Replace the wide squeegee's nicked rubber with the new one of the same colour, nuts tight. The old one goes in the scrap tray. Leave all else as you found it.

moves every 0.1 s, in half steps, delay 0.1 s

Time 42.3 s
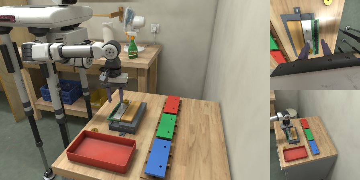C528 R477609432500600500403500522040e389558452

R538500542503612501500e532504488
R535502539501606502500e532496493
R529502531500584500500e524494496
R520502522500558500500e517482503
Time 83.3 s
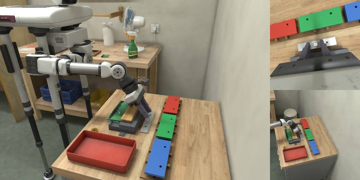C528 R511619422553583483473497404031e391568447

Re483566490
R502500499500498500500e508592479
Re513594481
R500500500e520594485
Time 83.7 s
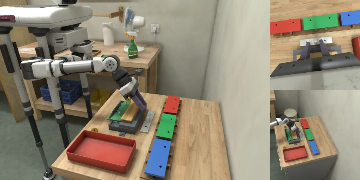C528 R508612424556581482479493402031e386578447

hold
R500502500
hold
hold
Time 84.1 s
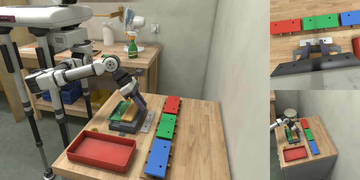C528 R508613424556581482479493402031e389590445

hold
R500500500
R500498500
Re564660496
Re636758512
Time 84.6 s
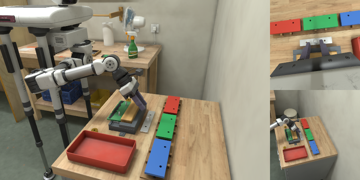C528 R507612423556581482479492402031e389589445

R493504499497498499497e649754530
R464488503485486496497e570650535
R438466514467470490500
R426456520451456484500
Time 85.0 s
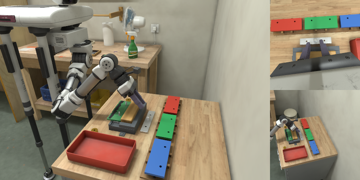C528 R504610425560578481486486402031e408627449

R429478523447452484500
R434496523443452484500
R435498520439456485500
R433498521437460486500
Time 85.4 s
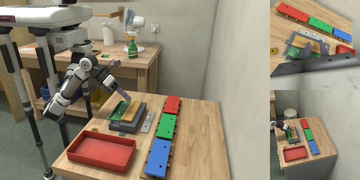C528 R490605429574562476513450414028e392636456

R435500520435462487500
R435508522432464489500
R438518519432468489500e500598614
R446540517434474490500e531608630
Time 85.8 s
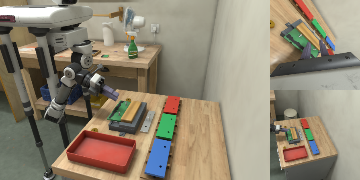C528 R477606433586543472526417451028e383653474

R457558512439480492500
R474558509454486494500
R485544505470492496500
R494524501487496499500
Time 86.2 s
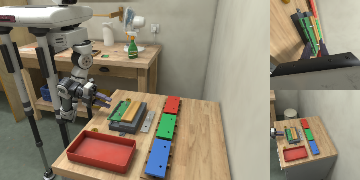C528 R469616436592527470524404488028e392672500

R497510499
hold
hold
R500500500500500500500
hold
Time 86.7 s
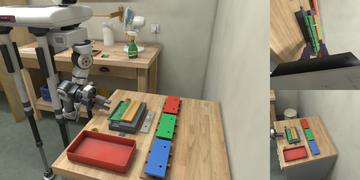C528 R468618436592525471524403492028e396675505

hold
R510508498
R519516498498500501500
R524518496
R524512494
